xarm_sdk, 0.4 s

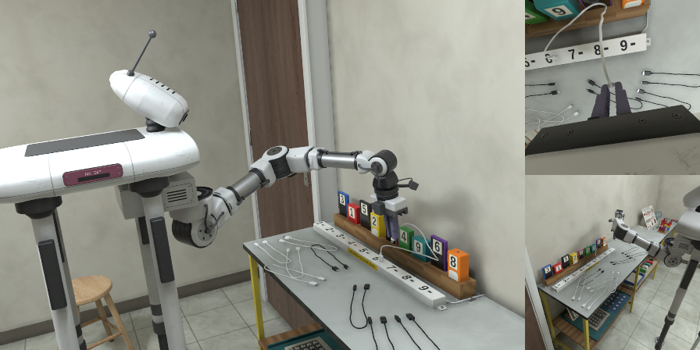R 790 -194 210, 12 0 -99, 8 -100 0, 11. Base. Camera -58 -1470 822, 32 91 -26, 93 -36 -10
arm.set_servo_cartesian([790.2, -194.2, 209.9, 179.7, -7.0, 4.4])
arm.set_gripper_position(87)
base.move(0.0, 0.0, 0.0)

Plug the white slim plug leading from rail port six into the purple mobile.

arm.set_servo_cartesian([872.6, -189.8, 222.3, 179.7, -37.2, 2.6])
arm.set_gripper_position(0)
base.move(-0.1, -0.1, 0.0)
